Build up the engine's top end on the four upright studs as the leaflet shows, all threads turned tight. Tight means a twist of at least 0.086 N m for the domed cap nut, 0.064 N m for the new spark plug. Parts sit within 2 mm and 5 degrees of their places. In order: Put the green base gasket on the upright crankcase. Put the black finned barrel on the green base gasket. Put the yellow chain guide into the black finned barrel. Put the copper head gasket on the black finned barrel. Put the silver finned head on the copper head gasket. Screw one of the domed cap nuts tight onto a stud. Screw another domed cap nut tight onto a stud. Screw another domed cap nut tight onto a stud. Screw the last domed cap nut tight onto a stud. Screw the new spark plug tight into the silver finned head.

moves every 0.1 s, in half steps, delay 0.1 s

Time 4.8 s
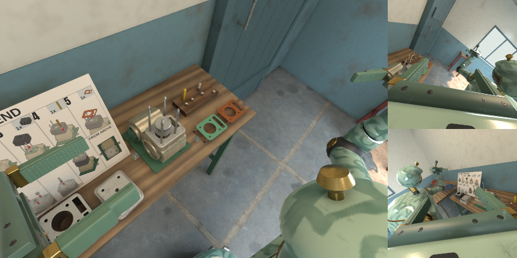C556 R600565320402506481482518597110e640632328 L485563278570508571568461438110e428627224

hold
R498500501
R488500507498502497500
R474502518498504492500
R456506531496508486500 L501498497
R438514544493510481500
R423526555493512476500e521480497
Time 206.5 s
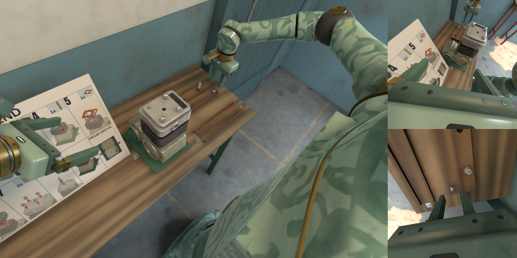C556 R548656413500600499431500572034e608569387 L452612313546559566583499444110e448595209

hold
hold
hold
hold
R500508500501504502500
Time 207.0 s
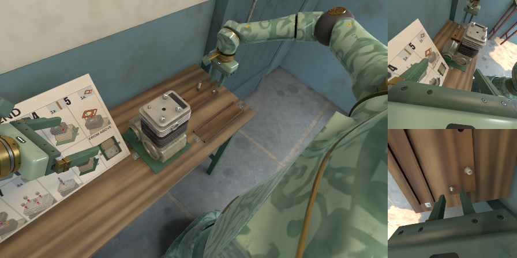C556 R548656413500600500430500572034e608569387 L452612313546559566583499444110e448595209

R502520499501510502500
R503536498500514500500
R502546499500514500500
R500550500
R502544499501504502500
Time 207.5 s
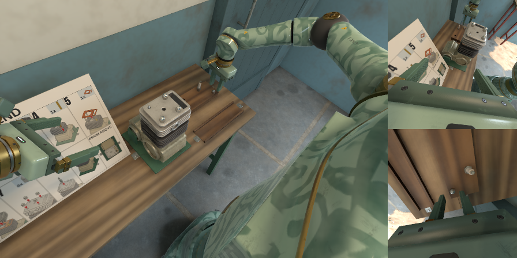C556 R548663413499600500437500577034e606573387 L452612313546559566583499444110e448595209

R501530497
R500516500
hold
hold
hold
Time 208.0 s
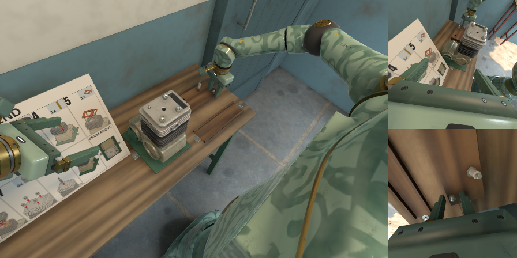C556 R548670413499600500438499579034e604578386 L452612313546559566583499444110e448595209

R502498499500500500473
hold
hold
hold
hold
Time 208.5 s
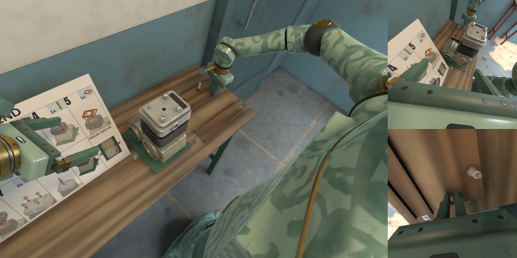C556 R548670413499600500438499579012e604578386 L452612313546559566583499444110e448595209

hold
R500494500
R500486500
R499470498500498500500
R499452494500492500500
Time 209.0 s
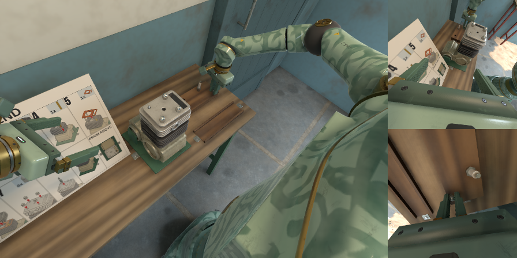C556 R548669413499600500438499579012e605577386 L452612313546559566583499444110e448595209

R491430489500480500500
R486414480499468498500
R474404469499454498500
R464400459500442500500
R454402451499436498500
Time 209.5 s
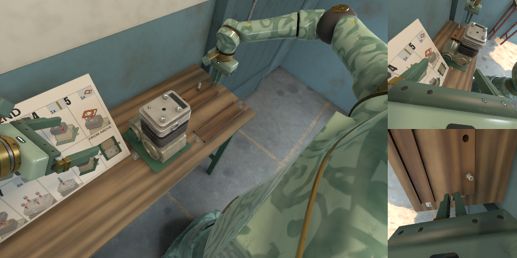C556 R545650409499600501422499562012e608567387 L452612313546559566583499444110e448595209

R447408443499436498500
R439416436497438499500
R436422431498440501500
R433430426500442500500
R430436423500442500500
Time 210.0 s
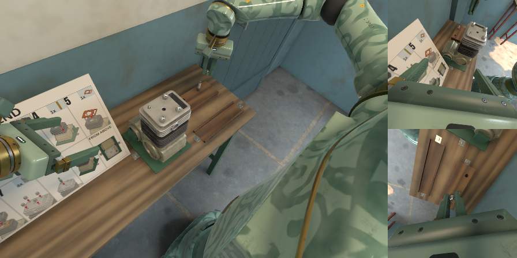C556 R531627394499600500401499511012e601554388 L452612313546559566583499444110e448595209

R429444421499444498500
R427450418500444500500
R425458414498442501500
R427466413498442501500
R428476410498442501500
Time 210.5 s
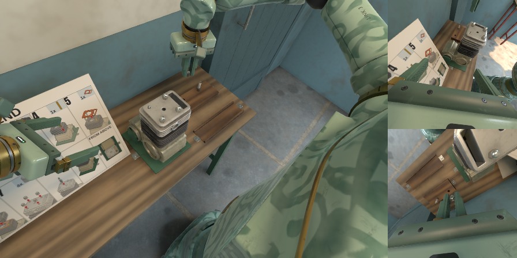C556 R512613373500600500409500459012e583546384 L452612313546559566583499444110e448595209

R428484408500442500500
R433496407500442500500
R439504413500444500500
R452508428498454501500
R465510446499466503500
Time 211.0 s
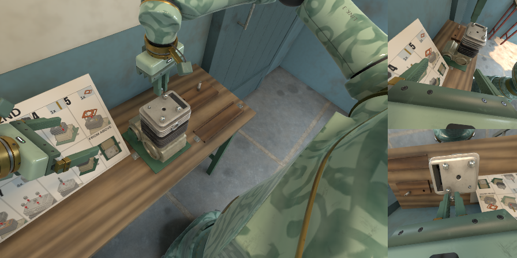C556 R494610349501600500443500418012e561543373 L452612312546559566583499444110e448595209

R480508470499480503500
R492504486
R498500497500498500500
hold
hold
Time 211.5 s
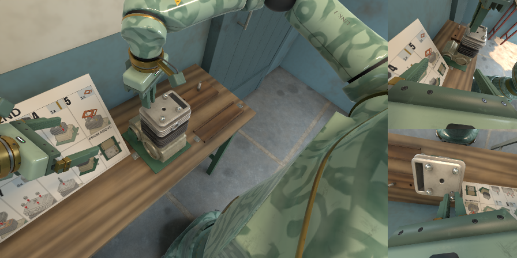C556 R488612341500600499457499410012e554544369 L452612313546559566583499444110e448595209

R503498501
hold
hold
hold
R502504499
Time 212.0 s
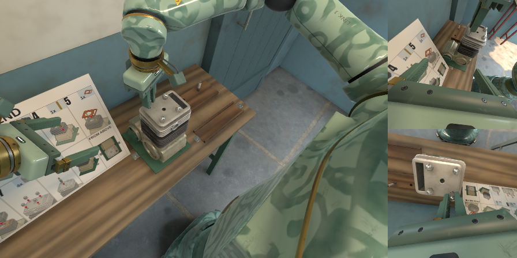C556 R488612342500600500457500410012e554544369 L452612313546559566583499444110e448595209

R503510501
R503512501
R502512499
R502510499
R500508500500508500500
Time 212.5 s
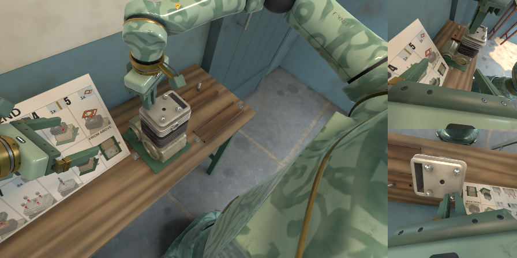C556 R489614342500600500457500410012e554545369 L452612313546559566583499444110e448595209

R500506500500548500500
R501504502500590500500
R501504502500612500500
R501504502500616500500
R501504502500616500500
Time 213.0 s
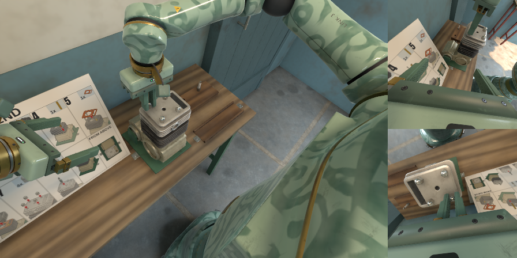C556 R489615341500600499418500443012e554547370 L452612312546559566583499444110e448595209

R501504502500616500500
R503504501500616500500
R504504502500618500500
R504504502499618498500
R504504502499618498500
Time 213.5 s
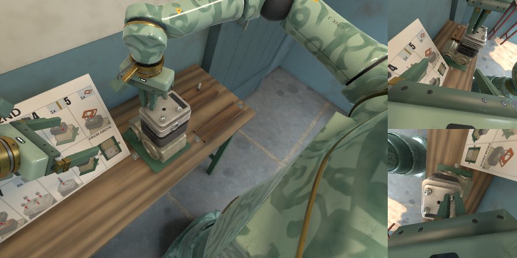C556 R488615341499600499410500544012e555550371 L452612312546559566583499444110e448595209

R504504502499618498500
R504504502500618500500
R504504502499618498500
R504504500499616498500e502528503
R504504500501616497500
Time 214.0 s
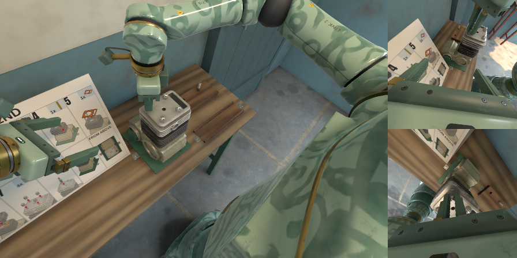C556 R488615342499600499494501600012e555554372 L452612312546559566583499444110e448595209

R504504500499618498500
R504504500499618498500
R504504500499616498500
R504504500499618498500
R504504500499618498500
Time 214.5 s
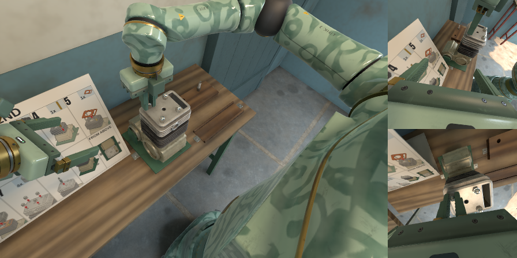C556 R488615342499600500583501555012e555560372 L452612312546559566583499444110e448595209

R503504498499616498500
R503504498499616498500e498534497
R502504499499618498500
R502504499499618498500
R502504499500618500500
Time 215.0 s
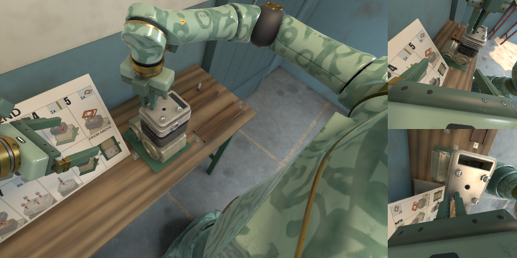C556 R489615342500600500589500455012e555567371 L452612313546559566583499444110e448596209

R502502499500610500500
R502498499498572501500
R502494499
hold
hold
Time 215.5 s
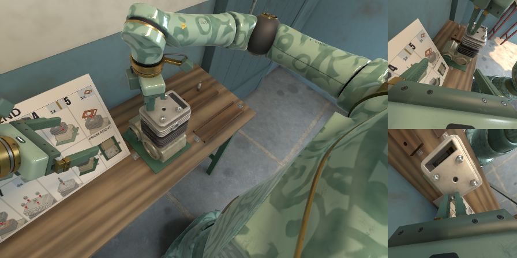C556 R489615342500600500536500407012e555572370 L452612313546559566583499444110e448596209

R500494500500452500511
R500496500500404500500
R502496499500384500500
R503500501500382500500e502478503
R501500502500380500500
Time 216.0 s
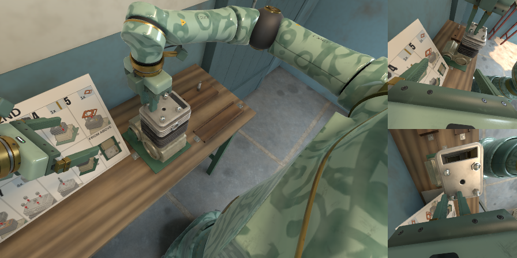C556 R489614342500600499579500439023e555568371 L452612312546559566583499444110e448595209

R500500500500380500500
R502498499500380500500
R502498499501380502500
R500498500499380503500
R502498499498382501500
